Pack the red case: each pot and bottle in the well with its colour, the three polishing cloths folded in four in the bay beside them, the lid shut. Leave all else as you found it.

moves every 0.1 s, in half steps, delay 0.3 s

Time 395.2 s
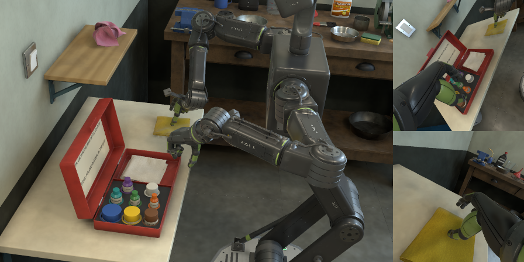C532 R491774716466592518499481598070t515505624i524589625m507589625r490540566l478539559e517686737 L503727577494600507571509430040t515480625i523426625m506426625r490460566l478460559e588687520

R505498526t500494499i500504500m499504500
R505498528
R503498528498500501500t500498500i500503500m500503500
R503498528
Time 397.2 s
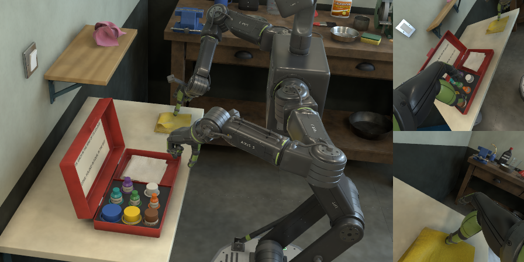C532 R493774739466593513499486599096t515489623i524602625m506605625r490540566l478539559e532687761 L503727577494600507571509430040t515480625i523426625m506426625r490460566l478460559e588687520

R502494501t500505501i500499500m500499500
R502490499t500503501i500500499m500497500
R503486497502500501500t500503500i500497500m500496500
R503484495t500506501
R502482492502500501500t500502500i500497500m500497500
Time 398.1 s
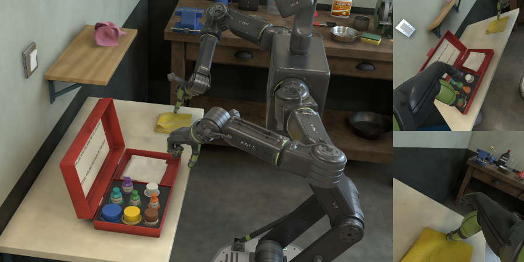C532 R493770737466593515499484599087t516497625i524598625m506599625r490540566l478539559e532686761 L503727577494600506571509430040t515480625i523426625m506426625r490460566l478460559e588687520

R503494468502500501500t500503500m500497500
R501496465502500501500t500500499i500498500m500499500
R501498465502500501500t500503500m500498500
R503498466502500501500t500499500i500501500m500499500
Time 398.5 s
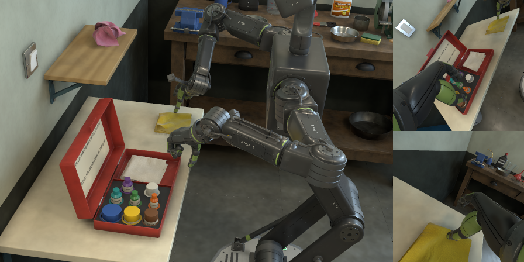C532 R493768733466593516499482598081t515500625i524596626m506596625r490540566l478539559e529685757 L503727577494600506571509430040t515480625i523426625m506426625r490460566l478460559e588687520

R504502470502500501500i500500499m501500500
R502504478m500501500
R502510486i500499500
R503512490500500500500
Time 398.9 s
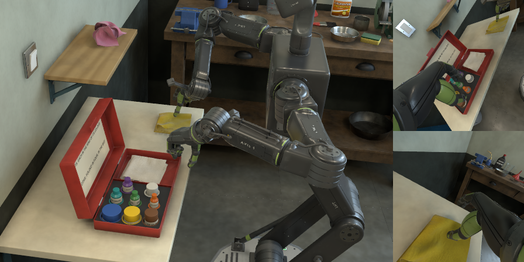C532 R494767725466592518499480598078t515501625i524595626m506594625r490540566l478539559e524687751 L503727577494600506571509430040t515480625i523426625m506426625r490460566l478460559e588687520

R502514494
R500514494
R500514492
R500510492
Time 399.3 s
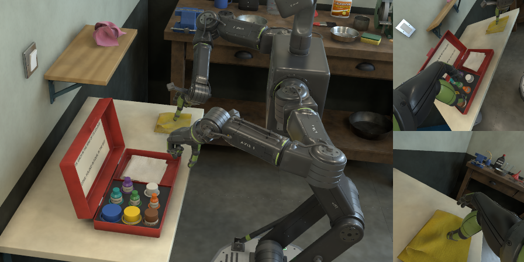C532 R494770721466592519499480598080t515499625i524594625m506594625r490540566l478539559e522690747 L503727577494600506571509430040t515480625i523426625m506426625r490460566l478460559e588687520

R501506490
R501504488
R501502488
R500500485
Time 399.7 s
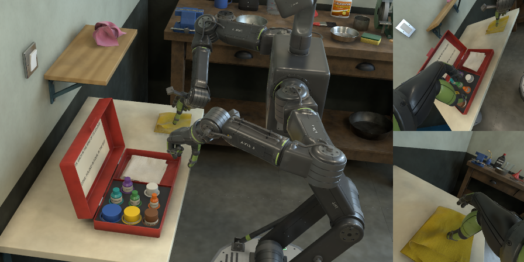C532 R493773719466592519499479598080t515499625i524594625m506594625r490540566l478539559e521692745 L503727577494600506571509430040t515480625i523426625m506426625r490460566l478460559e588687520

R500498484
R500498485t500499499
R500498485
R500500485
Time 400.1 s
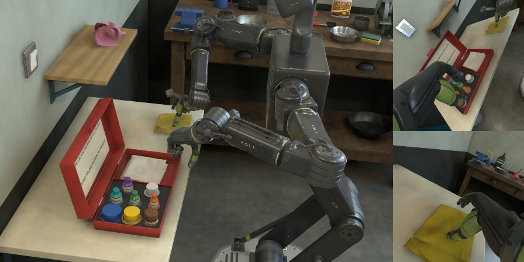C532 R493773715466592519499480598080t515500625i524594625m506594625r490540566l478539559e519693742 L503727577494600506571509430040t515480625i523426625m506426625r490460566l478460559e588687520

R502500486
R501498490
R500498492t500500501
R501498496
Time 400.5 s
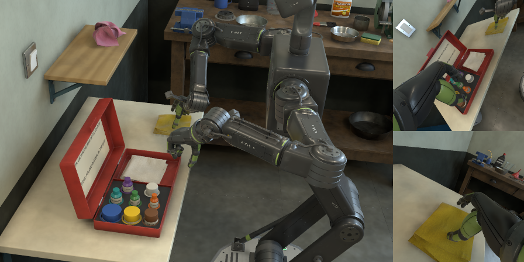C532 R493773712466592519499479598080t515499624i524594625m506594625r490540566l478539559e518694739 L503727577494600506571509430040t515480625i523426625m506426625r490460566l478460559e588687520

hold
hold
hold
Rt499500499
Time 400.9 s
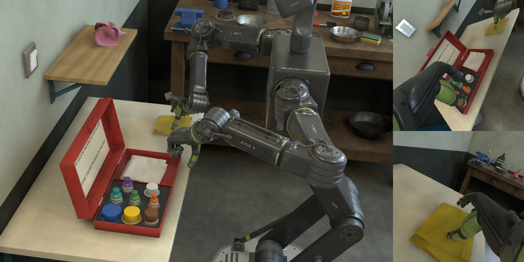C532 R492773710466592519499480598080t515499625i524594625m506594625r490540566l478539559e517695738 L503727577494600506571509430040t515480625i523426625m506426625r490460566l478460559e588687520

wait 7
R502498501
R501498498
R501496496
R502496494
R502498494
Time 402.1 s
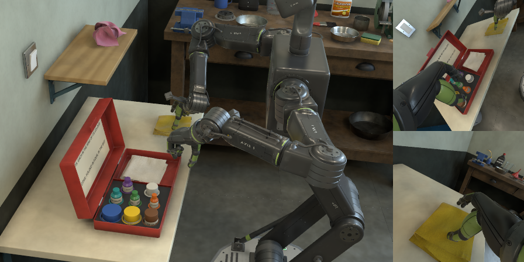C532 R492773710466592519499480598080t515500624i524594625m506594625r490540566l478539559e517695738 L503727577494600507571509430040t515480625i523426625m506426625r490460566l478460559e588687520

R502500492
R501498490
R501498490
R501498490
